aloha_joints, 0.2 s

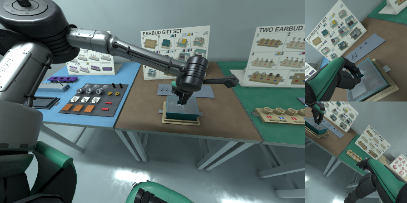R joints 92 135 -56 132 120 -68 -10, 302 -422 235, 0 0 -100, 98 21 0, 96, tips 15 -12 123, 21 106 124, 4 106 125, -13 107 122, -28 104 102. L joints 125 28 -113 116 67 -80 104, 499 45 86, -3 3 -100, -97 -23 2, 0, tips 16 -40 124, 24 -54 125, 7 -55 125, -10 -43 55, -22 -42 51. Torso joints 177. Base. Camera 173 32 420, 62 30 -73, 36 -93 -8
[2.180, 0.488, -1.969, 2.021, 1.175, -1.388, 1.810, 0.00, 0.016, -0.040, 0.124, 0.024, -0.054, 0.125, 0.007, -0.055, 0.125, -0.010, -0.043, 0.055, -0.022, -0.042, 0.051, 1.612, 2.352, -0.979, 2.306, 2.096, -1.188, -0.178, 1.00, 0.015, -0.012, 0.123, 0.021, 0.106, 0.124, 0.004, 0.106, 0.125, -0.013, 0.107, 0.122, -0.028, 0.104, 0.102, 0.177, 0.000, 0.000, 0.000]

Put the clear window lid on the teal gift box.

[2.179, 0.480, -1.979, 2.015, 1.172, -1.380, 1.814, 0.01, 0.018, -0.055, 0.118, 0.022, -0.046, 0.122, 0.006, -0.048, 0.122, -0.010, -0.044, 0.055, -0.022, -0.042, 0.051, 1.610, 2.351, -0.981, 2.307, 2.094, -1.186, -0.177, 1.00, 0.015, -0.012, 0.123, 0.021, 0.106, 0.124, 0.004, 0.106, 0.125, -0.013, 0.107, 0.122, -0.028, 0.104, 0.102, 0.177, 0.000, 0.000, 0.000]
